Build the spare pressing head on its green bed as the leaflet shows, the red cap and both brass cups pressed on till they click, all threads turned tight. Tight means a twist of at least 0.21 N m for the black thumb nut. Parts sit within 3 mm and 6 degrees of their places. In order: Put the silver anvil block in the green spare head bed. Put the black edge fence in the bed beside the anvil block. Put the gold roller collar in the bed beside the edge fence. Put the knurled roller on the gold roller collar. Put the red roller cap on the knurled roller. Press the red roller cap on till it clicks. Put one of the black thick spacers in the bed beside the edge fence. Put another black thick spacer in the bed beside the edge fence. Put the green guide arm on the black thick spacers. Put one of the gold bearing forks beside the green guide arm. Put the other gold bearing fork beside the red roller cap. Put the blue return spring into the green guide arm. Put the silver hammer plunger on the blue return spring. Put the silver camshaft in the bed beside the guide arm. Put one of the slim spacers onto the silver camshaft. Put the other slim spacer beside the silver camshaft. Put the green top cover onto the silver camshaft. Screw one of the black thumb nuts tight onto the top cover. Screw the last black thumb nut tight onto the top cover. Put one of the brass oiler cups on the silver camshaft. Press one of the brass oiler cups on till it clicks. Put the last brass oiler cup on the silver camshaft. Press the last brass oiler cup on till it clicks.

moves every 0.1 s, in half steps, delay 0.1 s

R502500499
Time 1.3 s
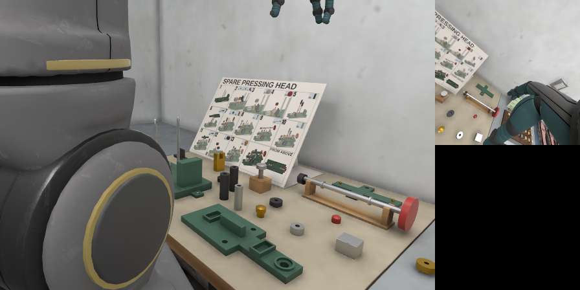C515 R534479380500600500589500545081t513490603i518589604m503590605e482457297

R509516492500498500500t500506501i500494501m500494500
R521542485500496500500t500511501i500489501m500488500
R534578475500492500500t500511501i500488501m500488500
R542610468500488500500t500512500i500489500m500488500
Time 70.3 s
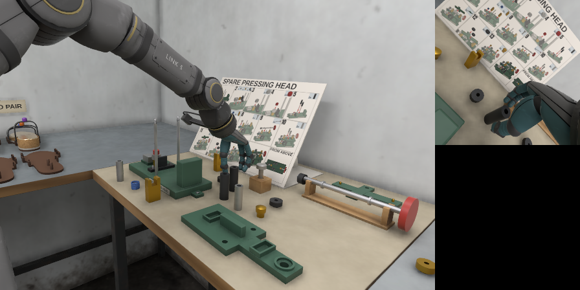C515 R513561422500600500576500564042t513512605i518567605m504567605e447483349

Ri500487500m500484500
hold
hold
Rt500503499m500497499
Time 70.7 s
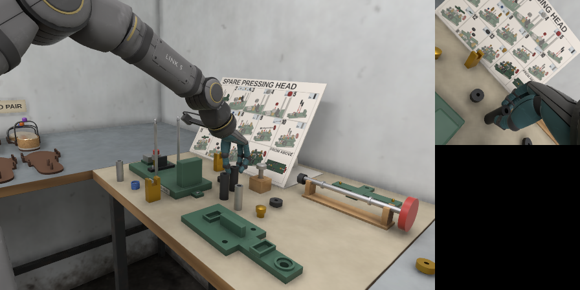C515 R513561422500600500576500564017t515524605i518555606m504553606e447483349

Rt500505498i500497499m500496498
Rt499507497i500496499
Rt499508497i500495499m500495498
Rt499509497i500495499
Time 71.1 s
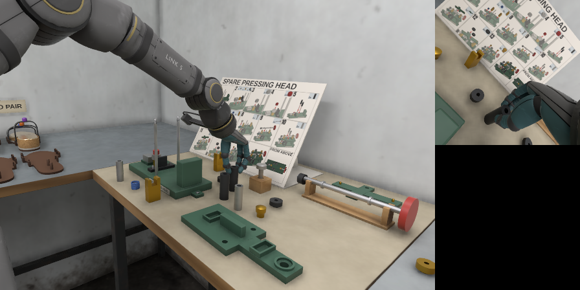C515 R513562422500600500576500564016t515525605i518554605m504552605e447483349

R502498499t499510497i500494499m500495498
Rt499511498i499494499m500495498
hold
hold
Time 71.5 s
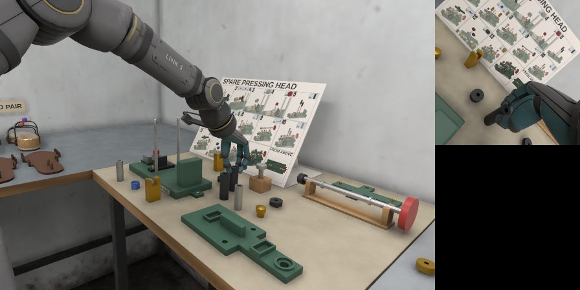C515 R513561422500600500576500565015t514525604i518553606m503551605e447483349

R500482500500498500500
R495462503500496500500
R480440510500494500500
R465424519500492500500
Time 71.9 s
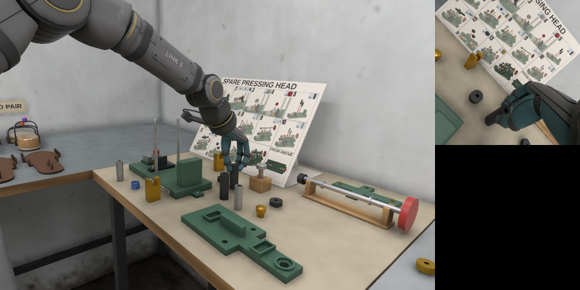C515 R513559423500600500576500565015t514525605i517554606m503551605e447482348

R446410530500488500500
R432398538500484500500
R422394544500484500500
R418394546500484500500
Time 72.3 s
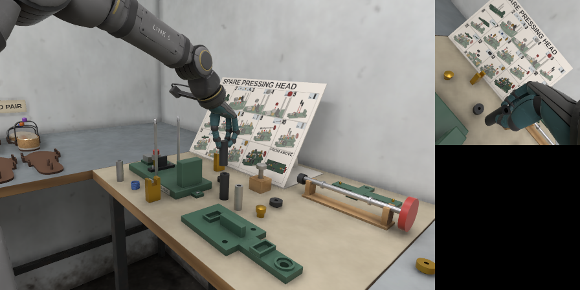C515 R504544427500600500571500570015t514525605i517554606m503551605e443477345

R416396547501484502500
R414400547499482503500
R412406548498484501500
R415420546500486500500
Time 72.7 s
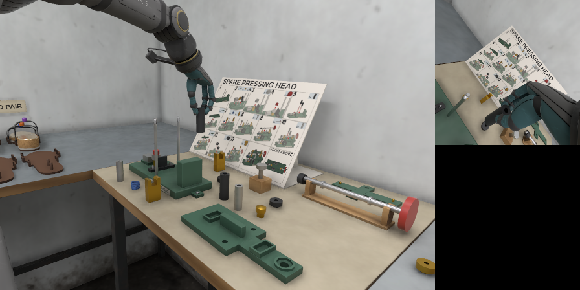C515 R488525436500600500563500577015t514525605i517554606m503551605e438475344

R435460536500488500500
R461498521
R485516509
hold
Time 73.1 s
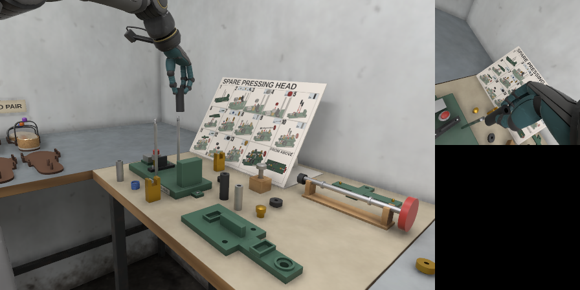C515 R476516443500600500557500582015t514525605i517554606m503551605e435476347

hold
hold
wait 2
R503498498504498502500
R504500495512500505500
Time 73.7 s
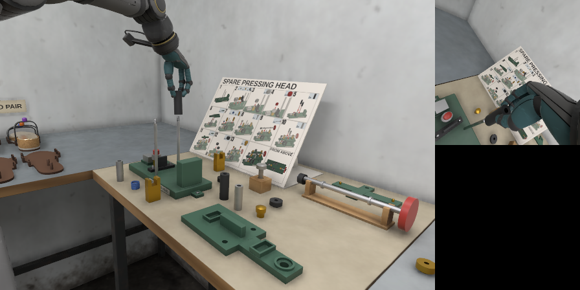C515 R475518444500600500557500582015t514525605i517554606m503551605e435477347

R504502495513500506500
R502506496510500506500
R503508498
R503510498
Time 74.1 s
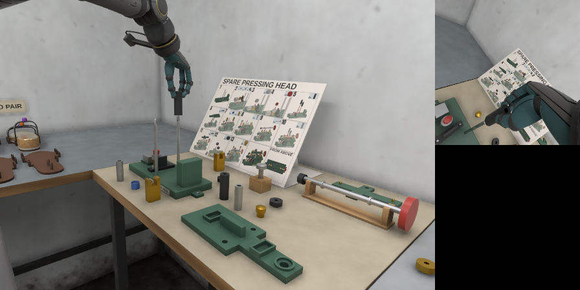C515 R475518444497600506557497582015t514525605i517554606m503551605e435474345

R502508499
R502508499
R502508499
R501510497
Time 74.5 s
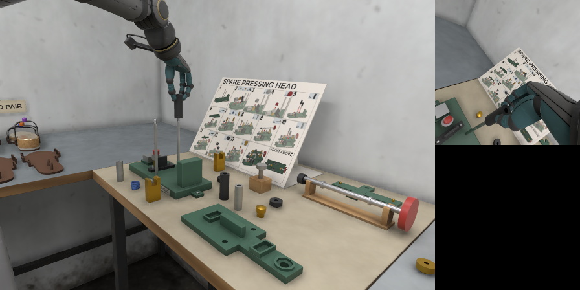C515 R475520444497600506557497582015t514525605i517554606m503551605e435474345

R501508497
hold
hold
R502500499
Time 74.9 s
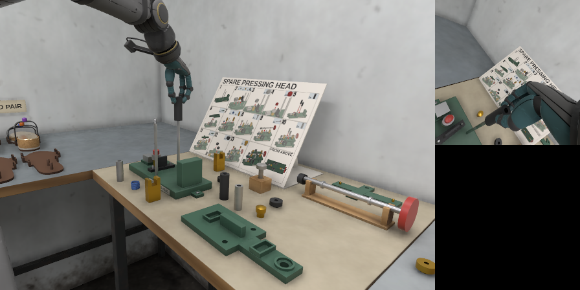C515 R475522444497600506557497582015t514525605i517554606m503551605e435474345

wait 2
R502516499
R502536499
R502560499
R502570499501500502500
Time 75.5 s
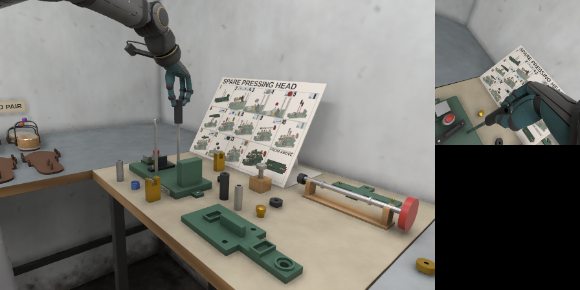C515 R475525444497600506557497582015t514525605i517554606m503551605e435474345

R503568498509500511500
R504560495515500521500
R508556493523498531500
R508558493524498537500
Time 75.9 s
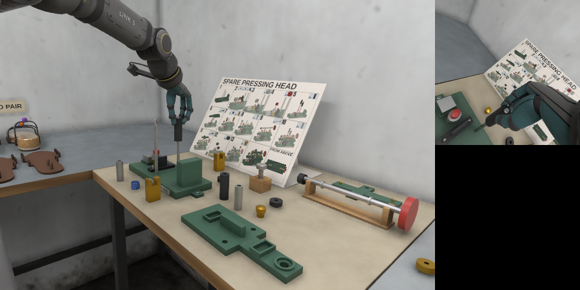C515 R475537444491599510557497582015t513525605i517553606m503551605e437475345

R509556495526498536500
R507554496521498532500
R505556497515500521500t499502499i501500499m501500500
R502558499t499503499
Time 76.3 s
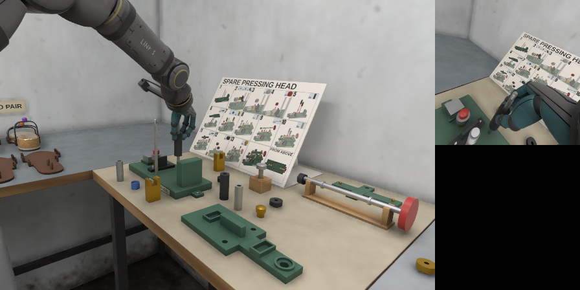C515 R476547443470592524557496582015t513525605i517553606m503551605e449477342

R500548500t499504499i501499498m502500501
R500532500t499507498
R501516497t500508498i500497498m500498500
Rt501510497i499497499m499497499
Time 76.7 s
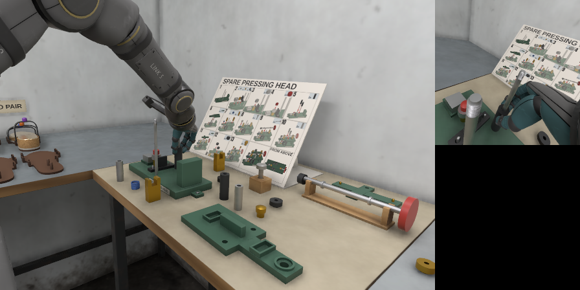C515 R476556443466590527557497582016t512524605i519554605m505553606e454480342

hold
hold
R503498501t500500501i500499500m500499499
Rt500499500i501500500m501500500
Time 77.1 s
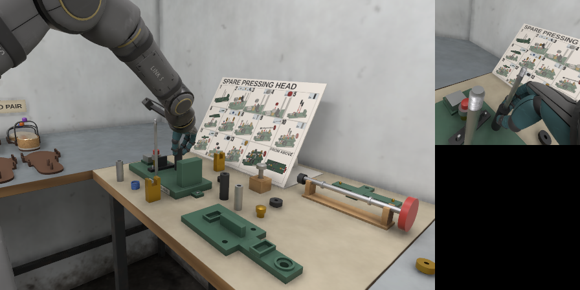C515 R476557443466590527557496582015t512526604i518555604m504553606e455481342

Rt500499500i501501500m501501500
R502496499t500499499m500502500
R504488495t500498500i500503500m500503500
R509474492t500498500i500503500m500503500
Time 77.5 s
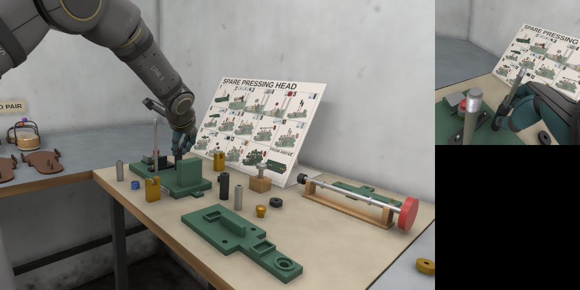C515 R476557443466590527557497582018t511524605i519555604m504554606e455481342

R517456485t500492500i500509501m500510500
R523444480499502498500t501492500i499508501
R533450466493516492500t501494500i499505500m499506499
R544466448486532488500i499500500
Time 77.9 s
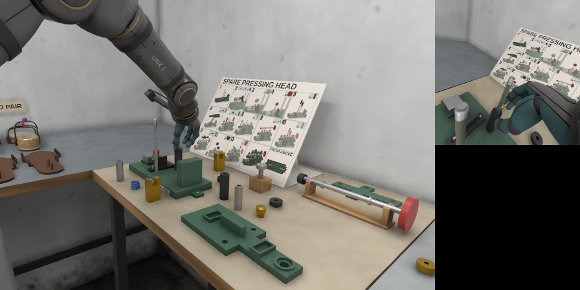C515 R479550441467590527557496582032t512518604i519563605m504562606e454478340

R563484425477554481500
R581494405470568476500
R594502395463576478500
R598506395460578480500
